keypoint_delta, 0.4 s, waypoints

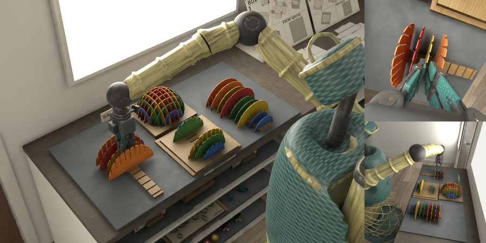R -204 1190 1185, 0 100 0, 64 0 -77, 10. Base. Camera 2063, 0 67 74, 100 0 0

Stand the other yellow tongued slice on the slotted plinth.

R500500500506500493493500508 B500500500
